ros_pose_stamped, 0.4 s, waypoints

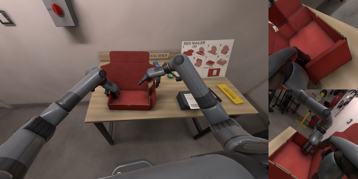R 536 -173 155, 6 25 -97, 22 94 25, 69, tips 18 -11 122, 29 105 124, 6 44 75, -13 40 67. L 583 67 22, 3 13 -99, 14 98 14, 28, tips 16 -24 123, 26 -69 125, 6 -69 125, -15 -69 120. Base. Head -10 50. Camera 123 -14 620, 64 -11 -76, -17 -98 0
right_pose: {position: {x: 0.5359, y: -0.1731, z: 0.1548}, orientation: {x: 0.114, y: 0.985, z: 0.126, w: 0.015}}
right_gripper: {position: 0.0691}
right_thumb: {thumb_x: 0.0175, thumb_y: -0.0112, thumb_z: 0.1219}
right_index: {index_x: 0.0290, index_y: 0.1050, index_z: 0.1238}
right_middle: {middle_x: 0.0056, middle_y: 0.0438, middle_z: 0.0750}
right_ring: {ring_x: -0.0131, ring_y: 0.0397, ring_z: 0.0667}
left_pose: {position: {x: 0.5832, y: 0.0672, z: 0.0223}, orientation: {x: 0.073, y: 0.995, z: 0.068, w: 0.011}}
left_gripper: {position: 0.0278}
left_thumb: {thumb_x: 0.0163, thumb_y: -0.0244, thumb_z: 0.1235}
left_index: {index_x: 0.0255, index_y: -0.0690, index_z: 0.1249}
left_middle: {middle_x: 0.0056, middle_y: -0.0686, middle_z: 0.1245}
left_ring: {ring_x: -0.0146, ring_y: -0.0691, ring_z: 0.1204}
base: {forward: 0.0000, left: 0.0000, turn_left: 0.000}
head: {pan: -0.175, tilt: 0.871}

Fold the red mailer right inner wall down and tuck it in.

right_pose: {position: {x: 0.5300, y: -0.2053, z: 0.1720}, orientation: {x: 0.114, y: 0.982, z: 0.153, w: 0.012}}
right_gripper: {position: 0.0682}
right_thumb: {thumb_x: 0.0171, thumb_y: -0.0099, thumb_z: 0.1224}
right_index: {index_x: 0.0287, index_y: 0.1041, index_z: 0.1240}
right_middle: {middle_x: 0.0056, middle_y: 0.0439, middle_z: 0.0743}
right_ring: {ring_x: -0.0131, ring_y: 0.0396, ring_z: 0.0669}
left_pose: {position: {x: 0.5826, y: 0.0671, z: 0.0105}, orientation: {x: 0.073, y: 0.995, z: 0.072, w: 0.008}}
left_gripper: {position: 0.0351}
left_thumb: {thumb_x: 0.0164, thumb_y: -0.0241, thumb_z: 0.1235}
left_index: {index_x: 0.0266, index_y: -0.0838, index_z: 0.1271}
left_middle: {middle_x: 0.0056, middle_y: -0.0694, middle_z: 0.1241}
left_ring: {ring_x: -0.0148, ring_y: -0.0691, ring_z: 0.1204}
base: {forward: 0.0000, left: 0.0000, turn_left: 0.001}
head: {pan: -0.173, tilt: 0.871}
